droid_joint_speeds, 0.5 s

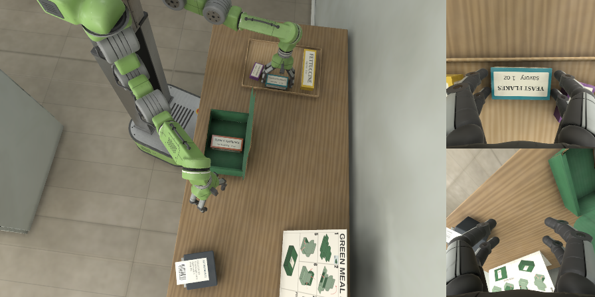R joints 32 2 78 35 53 -134 -56, 522 -459 975, 17 -5 -98, 26 97 0, 81, tips 18 -48 146, 18 49 147, -18 48 146, -18 -48 147. L joints 6 -6 77 22 50 -109 44, 555 180 827, 6 -25 -97, -97 -24 0, 111, tips 19 64 147, 18 -63 147, -18 -63 147, -18 64 146. Torso joints 698. Base. Camera 645 -649 2089, -13 31 -94, 91 42 1

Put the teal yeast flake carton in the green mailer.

[0.00, 0.00, 0.00, 0.00, 0.00, 0.00, 0.00, 0.36, 0.000, 0.000, 0.000, 0.000, 0.000, 0.000, 0.000, 0.000, 0.000, 0.000, 0.000, 0.000, 0.00, -0.01, 0.01, 0.00, 0.00, -0.01, 0.00, 0.15, 0.000, -0.008, 0.000, 0.000, 0.005, 0.000, 0.000, 0.005, 0.000, 0.000, -0.005, -0.002, 0.000, 0.000, 0.000, 0.000]
